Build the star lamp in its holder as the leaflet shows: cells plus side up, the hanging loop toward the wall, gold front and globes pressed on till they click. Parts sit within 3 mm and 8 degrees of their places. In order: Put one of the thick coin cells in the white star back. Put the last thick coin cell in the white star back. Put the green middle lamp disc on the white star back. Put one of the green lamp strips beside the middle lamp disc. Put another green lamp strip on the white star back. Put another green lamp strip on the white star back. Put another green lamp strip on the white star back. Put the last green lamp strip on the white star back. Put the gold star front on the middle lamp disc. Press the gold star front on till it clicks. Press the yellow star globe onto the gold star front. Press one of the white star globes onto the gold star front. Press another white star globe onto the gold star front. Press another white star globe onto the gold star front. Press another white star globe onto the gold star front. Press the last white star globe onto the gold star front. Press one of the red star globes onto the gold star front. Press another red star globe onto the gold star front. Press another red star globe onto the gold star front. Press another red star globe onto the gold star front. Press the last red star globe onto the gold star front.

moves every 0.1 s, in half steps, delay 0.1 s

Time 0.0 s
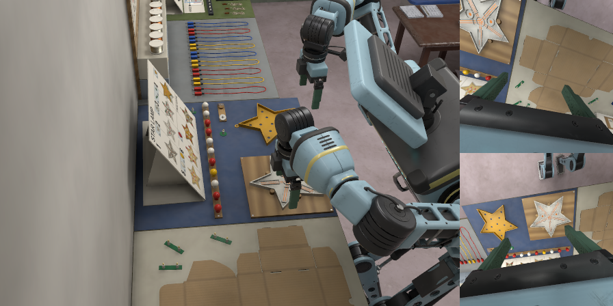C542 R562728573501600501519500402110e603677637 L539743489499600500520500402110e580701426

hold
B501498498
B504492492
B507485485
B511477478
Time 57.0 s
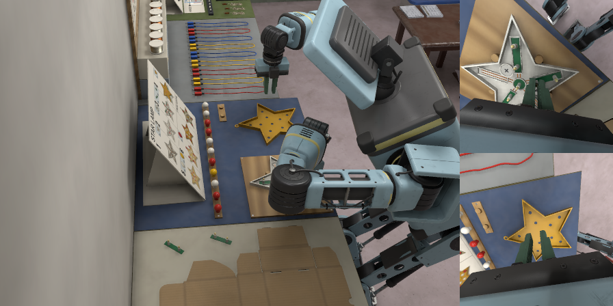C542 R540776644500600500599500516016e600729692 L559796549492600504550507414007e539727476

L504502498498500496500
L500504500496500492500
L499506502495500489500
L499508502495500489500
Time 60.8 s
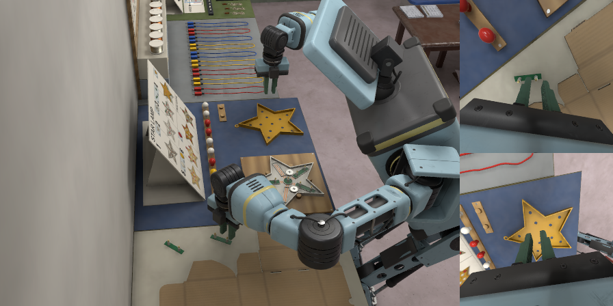C542 R540776644500600500599500517016e600729692 L502795494500600500574500433022e553730438

L498528499502502501500
L500522500
L500512500500500500500
hold
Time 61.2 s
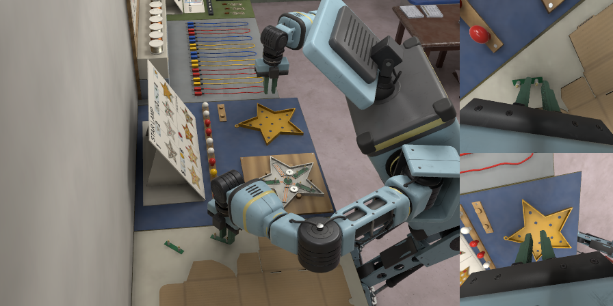C542 R540776644500600500599500517016e600729692 L502799494500600500574501432022e553733438

hold
L500500500500500500478
hold
hold
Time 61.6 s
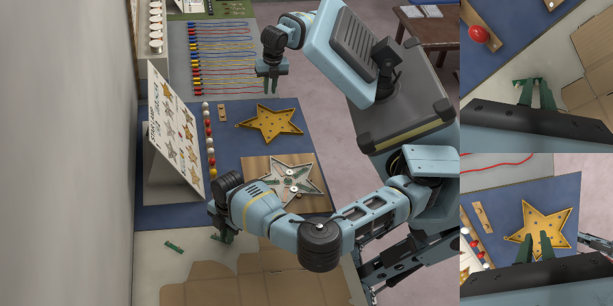C542 R540776644500600500599500517016e600729692 L502799494500600500574500432007e553733438

hold
L502496501
L502472501500504500500e499482502
L504446508500510500500e503466499
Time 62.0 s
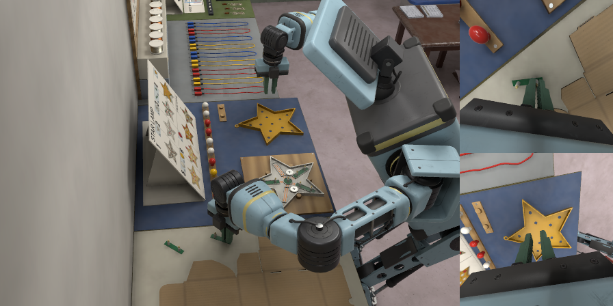C542 R540776644500600500599500517016e600729692 L502797494500600500573501431006e553731438

L523434533500516500500
L540442562500522500500
L555468582498526499500
L561488591501528498500
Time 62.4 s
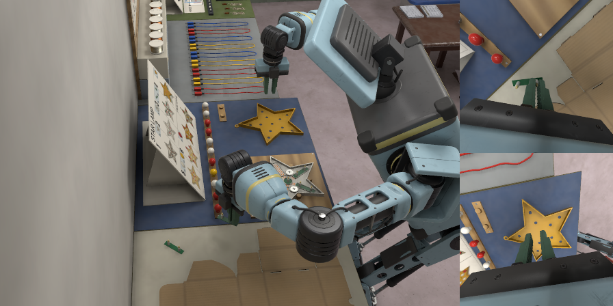C542 R540776644500600500599500517016e600728692 L509786506499600500562500421006e551725442

L564498595501528498500
L564500595500526500500e472490558
L564500595500526500500
L565498596500526500500
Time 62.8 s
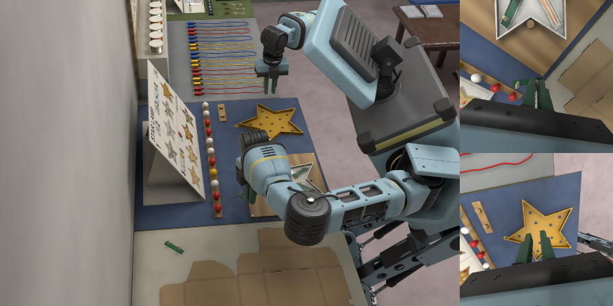C542 R540776644500600500599500517016e600729692 L523786527500600500544500410006e545724454

L565498596503526499500
L565502593501526498500
L564500595501528498500
L562500594500526500500e487498593
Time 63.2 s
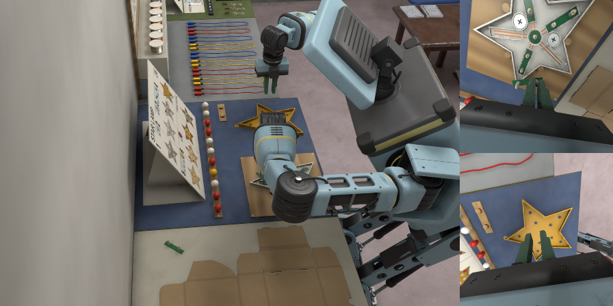C542 R540776644500600500599500517016e600729692 L536786547500600500526500403006e540724471

L559512587502526501500e493500592
L551524574502524501500
L530534545501516498500
L510534517501508498500
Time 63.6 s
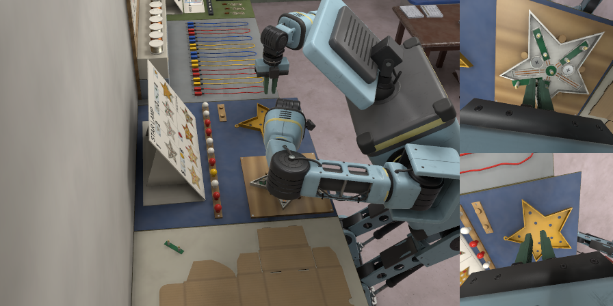C542 R540776644500600500599500517016e600729692 L546790563500600500509500400006e538726487

L501522503
L500508500
hold
hold
L499504497492500497500
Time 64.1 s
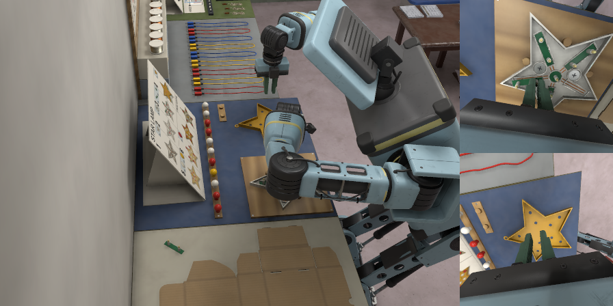C542 R540776644500600500599500517016e600729692 L546793563500600501508500400006e538728488

L499508497485500494500
L500510500486500495500
L500510500
L499506502
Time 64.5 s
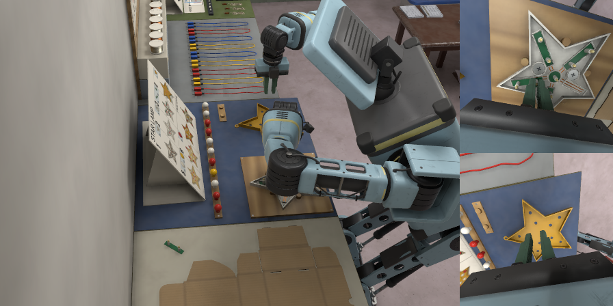C542 R540776644500600500599500516016e600729692 L546795563503600492508492401006e538728492

L498502503
L499502504504500501500
L502504501509500504500
L501506498511500505500
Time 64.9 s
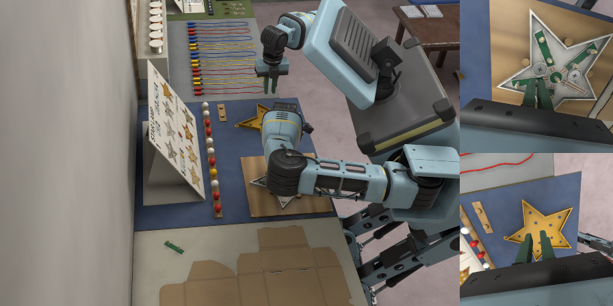C542 R540776644500600500599500517016e600729692 L546796564502600496508495400006e538729491

L501508498509500504500
L500506500506500502500
hold
hold
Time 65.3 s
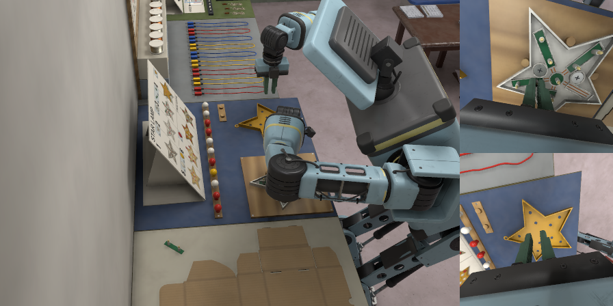C542 R540776644500600500599500517016e600729692 L546797563500600500508500400006e538730488

L500500500500500500510
hold
hold
hold
L500494500
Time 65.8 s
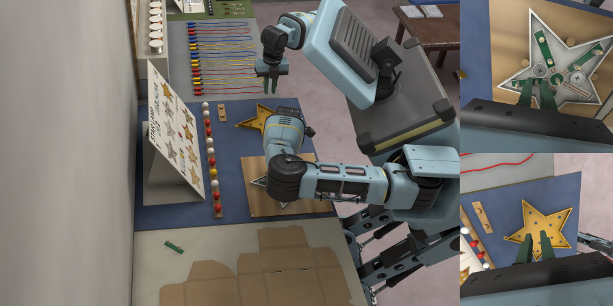C542 R540776644500600500599500517016e600729692 L546797563500600500508500400016e538730488

L498472499
L491448492
L463450470499498504500
L433470446498494506506
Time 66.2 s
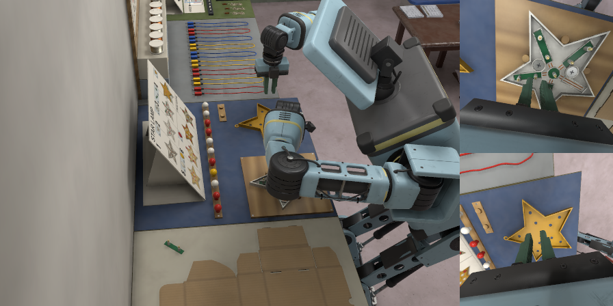C542 R540776644500600500599500517016e600729692 L542788561498600500509500400016e538725484

L416488432499494504500
L411498429499494504500e507492434
L412502427498494506500
L410502426499494509500
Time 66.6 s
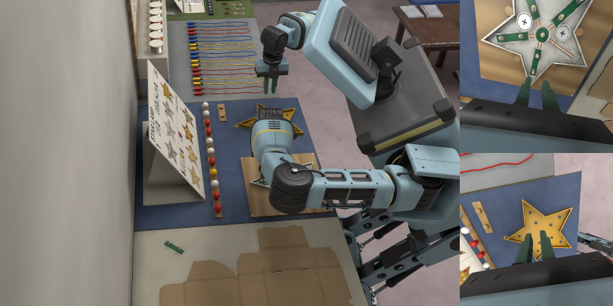C542 R540776644500600500599500517016e600729692 L524787545495600499513500401022e540724471

L412504427498494506500
L409502428498494506500
L411502429498494506500
L412502427498494506500
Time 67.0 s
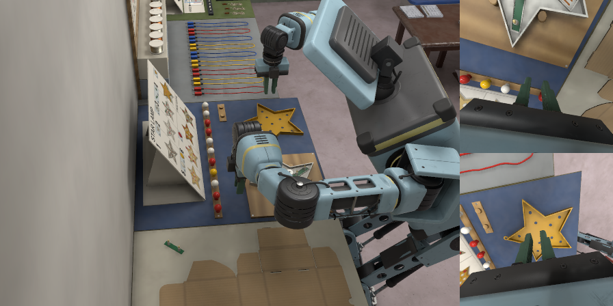C542 R540776644500600500599500517016e600729692 L505787529490600498518500402022e542725461

L412502427498494506500
L411502429500494507500
L411504429500494507500
L412502427498494506500e499504497
